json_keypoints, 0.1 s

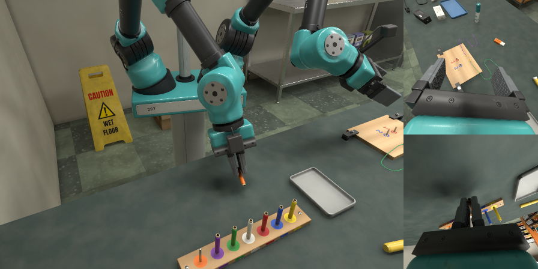R 681 40 56, 31 19 -93, -1 98 19, 8. L 599 428 189, 23 85 -48, 93 -34 -14, 94. Camera 1130 -121 485, -80 13 -58, 17 98 -1
{"right": {"points": [643.2, 17.4, 168.3, 680.7, 26.0, 53.8, 680.4, 53.4, 59.1]}, "left": {"points": [570.7, 326.2, 246.2, 652.0, 408.8, 181.3, 545.8, 447.1, 197.2]}}

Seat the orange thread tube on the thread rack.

{"right": {"points": [655.0, 4.7, 180.4, 686.3, 24.1, 65.8, 688.4, 43.2, 71.3]}, "left": {"points": [570.9, 326.4, 246.3, 652.1, 409.0, 181.3, 545.9, 447.2, 197.1]}}
